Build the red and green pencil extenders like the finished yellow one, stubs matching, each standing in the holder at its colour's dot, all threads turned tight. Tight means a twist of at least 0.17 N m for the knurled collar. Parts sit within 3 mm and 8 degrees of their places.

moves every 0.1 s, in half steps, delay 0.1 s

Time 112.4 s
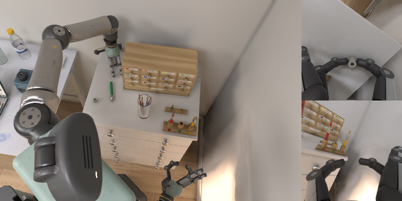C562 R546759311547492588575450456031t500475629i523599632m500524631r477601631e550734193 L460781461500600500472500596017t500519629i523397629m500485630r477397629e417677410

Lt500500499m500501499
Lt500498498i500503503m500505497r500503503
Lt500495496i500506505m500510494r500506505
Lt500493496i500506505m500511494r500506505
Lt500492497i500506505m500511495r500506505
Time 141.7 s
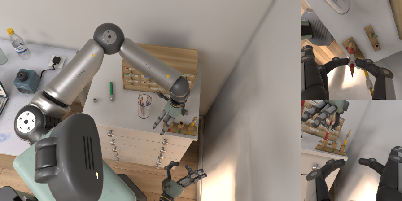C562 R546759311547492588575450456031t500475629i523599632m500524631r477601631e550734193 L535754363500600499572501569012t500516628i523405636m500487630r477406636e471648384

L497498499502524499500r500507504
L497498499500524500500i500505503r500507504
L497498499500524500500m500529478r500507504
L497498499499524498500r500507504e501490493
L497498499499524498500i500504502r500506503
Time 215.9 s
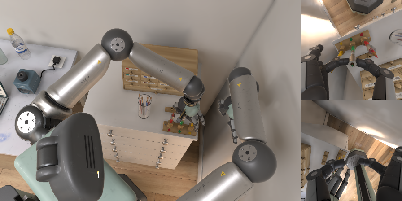C562 R589728351501600496536495407031t500475629i523602630m500523631r477602629e566641283 L549748361502600497421503561012t500517628i523423645m500488630r477415642e478645375

L498504501
L498504501
hold
L497502499e504500494
L497502499
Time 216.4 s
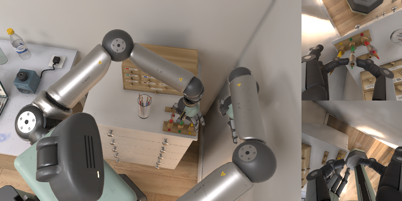C562 R589729351501600496536495407031t500475629i523602630m500523631r477602629e566641283 L549750361502600497421503561012t500517628i523423645m500488630r477415642e479646375

L499502498
L497502499
L497506499
L497508499
L497508499
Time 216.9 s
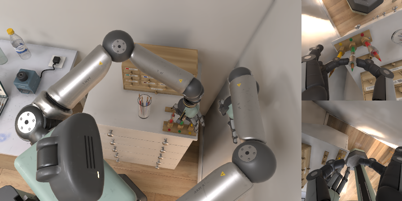C562 R589728351501600496536495407031t500475629i523602630m500523631r477602629e566641283 L549751361502600497421503561012t500517628i523423645m500488630r477415642e479646374

L498508501
L498508501
L496506500
hold
L497502499
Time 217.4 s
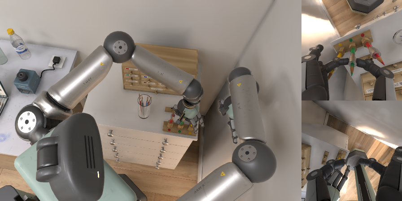C562 R589728351501600496536495407031t500475629i523602630m500523631r477602629e566641283 L549753361502600497421503561012t500517628i523423645m500488630r477415642e480648375

hold
hold
hold
L496502500500512500500t500490496m500517490
L497502499500524500500
L497502499500536500500
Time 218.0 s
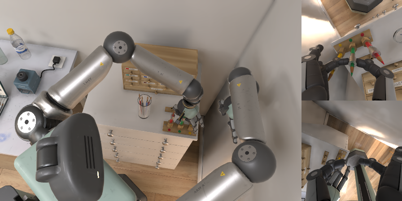C562 R589728351501600496536495407031t500475629i523602630m500523631r477602629e566641283 L549753361502600497424503565012t500517628i523423645m500488630r477415642e480647375

L497502499502548499500t500491496m500516491
L497502497502570499500m500515491
L497502497500584500500
L497502497500574500500e510496487
L497502499500556500500e507504495
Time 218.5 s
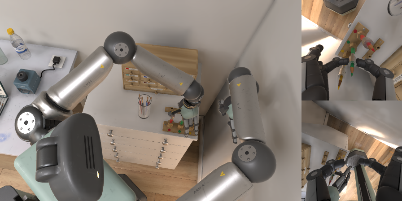C562 R589728351501600496536495407031t500475629i523602630m500523631r477602629e566641283 L549753360500600497473503596012t500517628i523423645m500488630r477415642e481644371

L496502500500532500500
hold
hold
L496498500504500500500t500494497m500511494
L498496501508500499500t500498499m500504498
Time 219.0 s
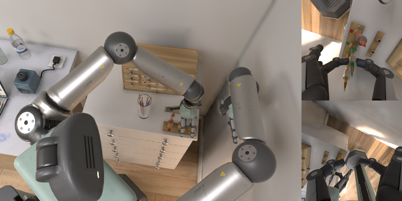C562 R589728351501600496536495407031t500475629i523602630m500523631r477602629e566641283 L549753360500600497492503600012t500517628i523423645m500488630r477415642e481644371

L512498502t500501500m500501500
L525500507m500499500e519526494
L517500521t500501500e512532508
L499502529t500503500i500490496m500495500r500494496
L485500515t500504500i500487493m500493500r500491494
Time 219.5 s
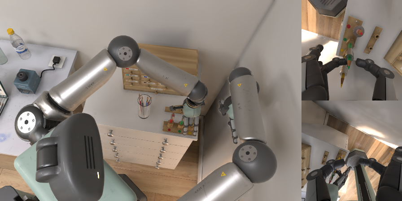C562 R589729351501600496536495407031t500475629i523602630m500523631r477602629e566641283 L553754364500600500492500600014t500518628i523423645m500487630r477415642e483647370

L479496496t500503500i500485491r500491494
L480496489i500487491r500491493
L479498491i500491494r500494495
L479500496501502502500m500499500
L482500503500502500500i500496498m500501500
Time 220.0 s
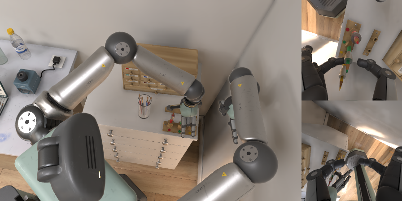C562 R590729351501600496536495407031t500475629i523602630m500523631r477602629e566641283 L549753363500600500492500600026t500521628i523404634m500478631r477405635e481646373

L483500505m500502500r500497498
L483500505m500504499
L480498504r500496497
L480498500m500506498r500497497
L489498483
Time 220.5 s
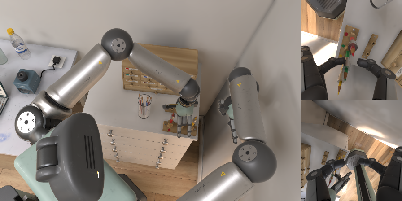C562 R589729351501600496536495407031t500475629i523602630m500523631r477602629e566641283 L545754364500600500493500600025t500522628i523400632m500479631r477401633e478645375

L496498465i500499499m500501500r500497498
L501498461i500498498r500498498
L502498469m500499501r500496497
L508498488500502500500i500498498r500496497
L516500506m500499500
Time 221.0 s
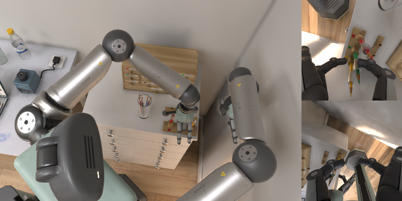C562 R589728351501600496536495407031t500475629i523602630m500523631r477602629e566641283 L545753356500600500493500600023t500522629i523399631m500481630r477400632e479645374

L515500511i500499499
L518498506t500500501r500499499
L516498497
L515498494t500498500
L514498492
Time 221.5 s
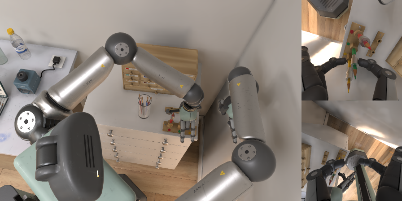C562 R589729351501600495536495407031t500475629i523602630m500523631r477602629e566641283 L549754359500600500493500600025t500523630i523398630m500481630r477399631e482646372

L513498490t500497499
L513500490t500496499
L516500496
L506498515
L494498533
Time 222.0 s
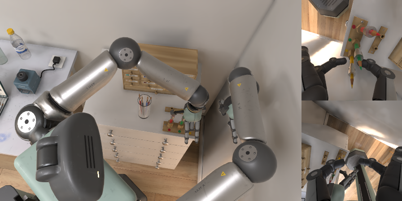C562 R589728351501600496536495407031t500475629i523602630m500523631r477602629e566641283 L553754358500600500494500600023t500521629i523398629m500481630r477399631e485647369

L490498537t500500499
L489498531500502500500t500501500
L486498513
L481498495
L481498491
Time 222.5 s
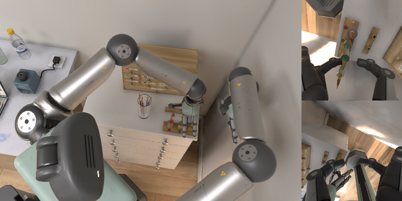C562 R589729351501600495536495407031t500475629i523602630m500523631r477602629e566641283 L551754365500600500495500600023t500521629i523398629m500480630r477399631e482647372

L480500493
L480500500e494496502
L482500503
L483500505
L483498507m500504499
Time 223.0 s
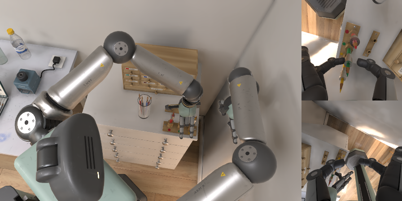C562 R589728351501600496536495407031t500475629i523602630m500523631r477602629e566641283 L548754363500600500495500600026t500521629i523398629m500477631r477399631e480646373

L481498506m500505499
L480498500m500506499
L487498484
L494500466m500501500
L501500461500502500500m500499500
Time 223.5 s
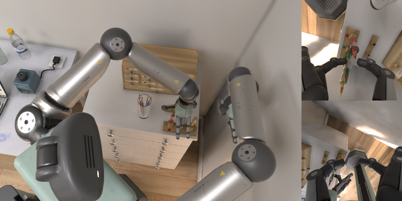C562 R589729351501600495536495407031t500475629i523602630m500523631r477602629e566641283 L544753362500600500495500600021t500521629i523398629m500482631r477399631e478644375

L501498467m500498500
L508498488
L516498506
L517498510
L517498504
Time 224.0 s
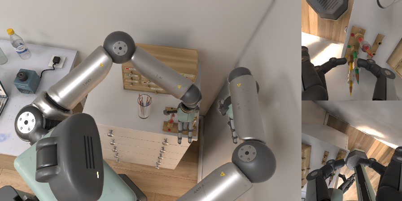C562 R589728351501600496536495407031t500475629i523602630m500523631r477602629e566641283 L546754358500600500495500600023t500521629i523398629m500481631r477399631e480645373

L517498499
L516498496
L513498490t500498499
L512498488t500497498
L513498490
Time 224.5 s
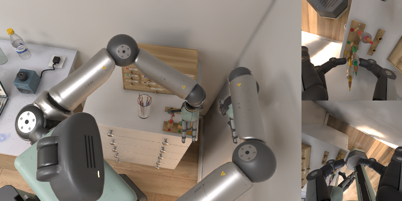C562 R589729351501600495536495407031t500475629i523602630m500523631r477602629e566641283 L551754358500600500495500600025t500524630i523398629m500480631r477399631e483646371

L516498496t500496498
L506500515500502500500t500496498
L495500530t500499500
L493498525
Lt500501501
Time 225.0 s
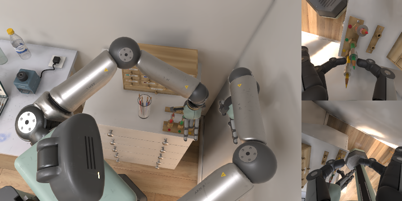C562 R589728351501600496536495407031t500475629i523602630m500523631r477602629e566641283 L553754361500600500496500600022t500520628i523398629m500480631r477399631e484648369

hold
hold
L497498512
L492498523
L484498513
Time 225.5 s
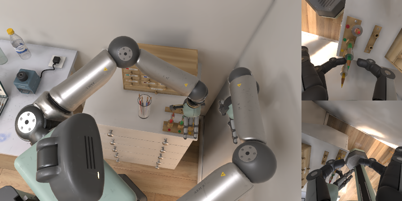C562 R589728351501600496536495407031t500475629i523602630m500523631r477602629e566641283 L553753364500600500496500600023t500521629i523398629m500480631r477399631e483648370

L479498496e492492506
L481498491
L480500493
L480500500500502500500
L482500503
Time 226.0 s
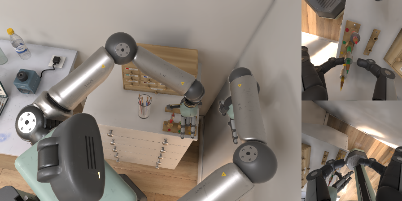C562 R589728351501600496536495407031t500475629i523602630m500523631r477602629e566641283 L549753363500600500496500600025t500521629i523398629m500478631r477399631e481646372

L483500507m500503499
L485500506m500504499
L483498505m500505498
L478498500m500506498
L487498484
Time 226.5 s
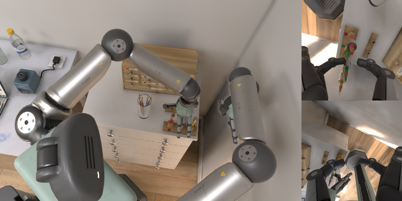C562 R589729351501600496536495407031t500475629i523602630m500523631r477602629e566641283 L545754364500600500497500600024t500521629i523398629m500480631r477399631e478645375

L494498466m500501500
L499498461m500499501
L501500467m500498501
L509500485
L515498505
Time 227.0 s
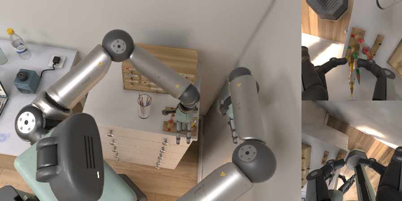C562 R589728351501600496536495407031t500475629i523602630m500523631r477602629e566641283 L545754356500600500497500600022t500521629i523398629m500481631r477399631e479645374

L515498511
L518498506
L519498499
L515498494500502500500
L508498492t500498499
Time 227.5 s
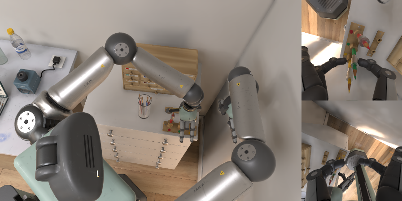C562 R589729351501600495536495407031t500475629i523602630m500523631r477602629e566641283 L549754359500600500497500600025t500523630i523398629m500481631r477399631e481646372

L505498491
L503498492t500497498
L501498493500502500500t500496498
L501498493
L503498492t500495498
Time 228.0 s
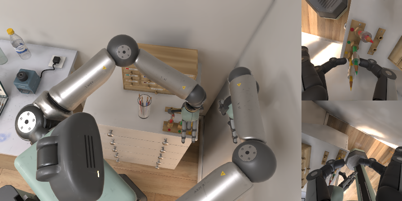C562 R589728351501600495536495407031t500475629i523602630m500523631r477602629e566641283 L551754358500600500498500600025t500524630i523398629m500481631r477399631e483646370

L509498492
L514498496t500494498
L506498515t500495498
L496500532t500499500
L492500538t500502501
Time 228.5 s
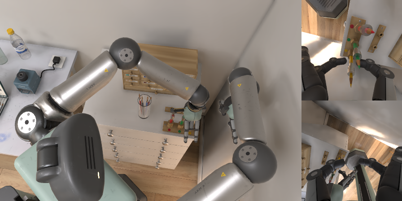C562 R589728351501600496536496407031t500475629i523602630m500523631r477602629e566641283 L553753360500600500498500600020t500519628i523398629m500481631r477399631e484647369

L492498532e494498507
L487496514
L481498495
L480498489500502500500
L480500493500502500500
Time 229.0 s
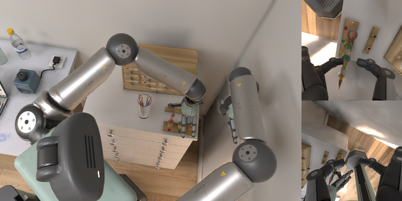C562 R589729351501600496536495407031t500475629i523602630m500523631r477602629e566641283 L551753364500600500498500600023t500521629i523398629m500480631r477399631e482646371

L480500500
L483498505m500502499
L483498507
L483500507m500504498
L481500506m500505498
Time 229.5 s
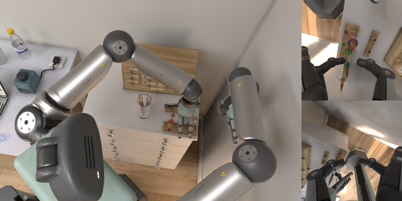C562 R589728351501600496536495407031t500475629i523602630m500523631r477602629e566641283 L547753364500600500499500600026t500521629i523398629m500477632r477399631e480645373

L478498500m500506498
L487498484
L494498466m500501500
L498498460500502500500m500499501
L501498467m500498501
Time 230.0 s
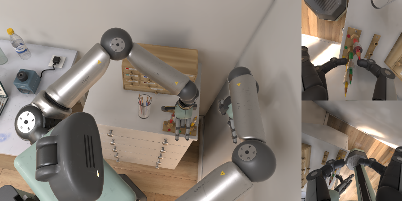C562 R589729351501600495536495407031t500475629i523602630m500523631r477602629e566641283 L544754360500600500499500600021t500521629i523398629m500482630r477399631e478644375

L510498487
L515498505
L515498509
L518498506
L519498499
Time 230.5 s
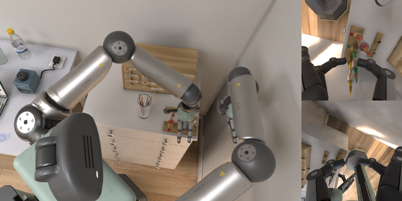C562 R589728351501600495536495407031t500475629i523602630m500523631r477602629e566641283 L547753359500600500499500600024t500522629i523398629m500481631r477399631e480645373

L517498495
L510500493500502500500t500498499
L505498491
L501498493
L500498494t500497498
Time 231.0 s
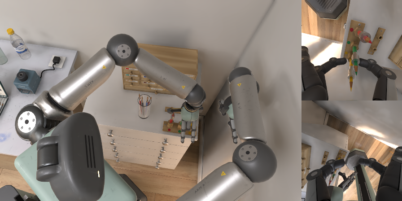C562 R589729351501600495536495407031t500475629i523602630m500523631r477602629e566641283 L550753358500600500500500600025t500524630i523398629m500481631r477399631e482646371

L501500493t500496498
L503500492
L508498492t500495498
L511498495
L505498511t500495498
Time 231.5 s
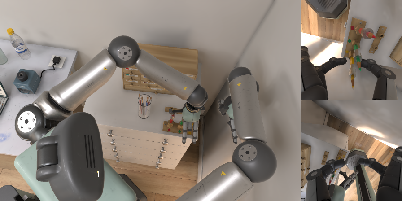C562 R589728351501600495536495407031t500475629i523602630m500523631r477602629e566641283 L552753357500600500500500600023t500521629i523398629m500481631r477399631e484647369

L491500525t500498499
L476500521t500501501
L470498506t500502501e486490513
L480496498
Lt500502501
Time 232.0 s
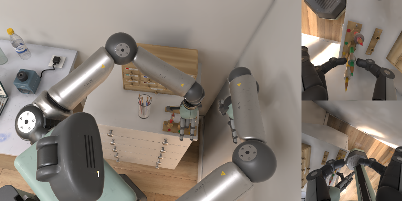C562 R589729351501600495536495407031t500475629i523602630m500523631r477602629e566641283 L549754361500600500500500600021t500520628i523398629m500481631r477399631e482646371

hold
hold
hold
hold
L497500499500502500500t500496500m500504500
L497500499t500495500m500505500
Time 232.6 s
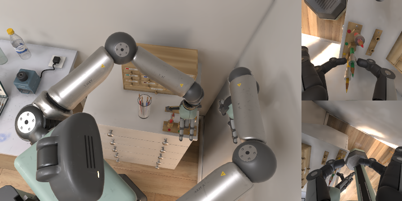C562 R589729351501600495536495407031t500475629i523602630m500523631r477602629e566641283 L549754361500600500500500600023t500521629i523398629m500481631r477399631e481645372

Lt500495500m500505500
L498498501500502500500t500496500m500505500
Lt500501499m500501499
L497498499500502500500t500494496i500502502m500512493r500501500
L496500500500504500500t500487491i500506505m500523484r500503502
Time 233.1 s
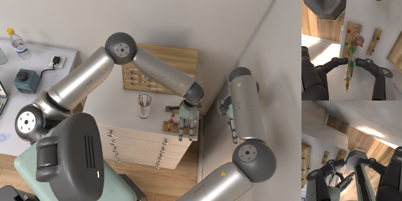C562 R589728351501600496536495407031t500475629i523602630m500523631r477602629e566641283 L549754361500600500502500600015t500517630i523398629m500485631r477399631e481645371

L496498500502508499500t500482487m500528478r500506505
L497498499502516499500t500482488i500506505m500526480r500505504
L497498499500522500500t500481488i500506505m500528480r500504503
L497498499500526500500i500507505r500504503
L497498499500526500500i500507505
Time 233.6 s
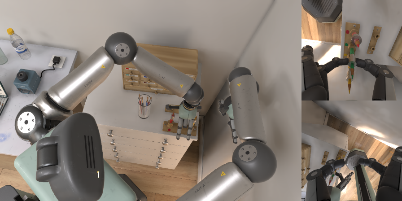C562 R589728351501600496536495407031t500475629i523602630m500523631r477602629e566641283 L549754361500600500513500599012t500516628i523405635m500487629r477408638e481645371

L497498499502526499500m500528479
L497498499502524499500i500505503r500501501
L497498499500526500500e502510504
L497498499500524500500
L497498499502518499500i500503502
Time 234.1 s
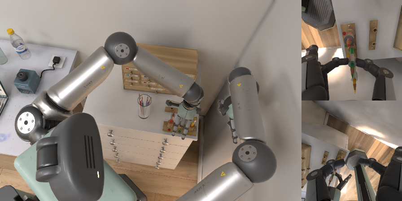C562 R589729351501600496536495407031t500475629i523602630m500523631r477602629e566641283 L548754361500600500536500593012t500516629i523413641m500487630r477411640e481644371

L497498499502512499500
L497498499502510499500
L497498499502510499500
L497498499502510499500i500499499
L496498500500510500500
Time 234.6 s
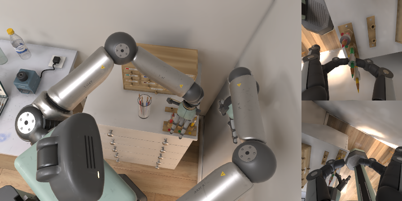C562 R589728351501600496536495407031t500475629i523602630m500523631r477602629e566641283 L549754361500600500547500588012t500516629i523416643m500487630r477411640e481644370

L496498500500508500500
L496500500502508499500i500502501
L496500500502510499500e503508503
L496498500502510499500
L496500500502510499500e502510506
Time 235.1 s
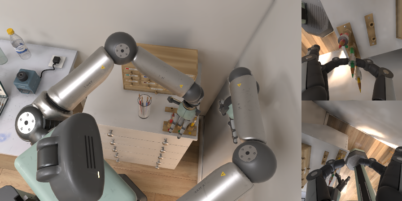C562 R589728351501600496536495407031t500475629i523602630m500523631r477602629e566641283 L549754360500600500554500584012t500516629i523417643m500487630r477411640e481644370

L496500500502512499500
L494500500500520500500
L494500502500530500500
L494500502502536499500
L494498502502538499500e501502497
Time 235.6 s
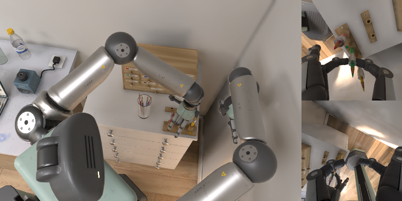C562 R589729351501600496536495407031t500475629i523602630m500523631r477602629e566641283 L549754360500600500567500574012t500516629i523418643m500487630r477411640e481644370

L494498502502540499500e502508504
L494498502500538500500
L493500505502536499500
L493500505502534499500e502502499
L496498502500492500500e503506501
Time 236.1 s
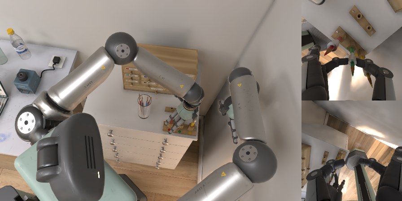C562 R589728351501600496536495407031t500475629i523602630m500523631r477602629e566641283 L549754360500600500589500547012t500516629i523418643m500487630r477411640e482643370

hold
hold
hold
hold
Lt500486491i500501500m500522486
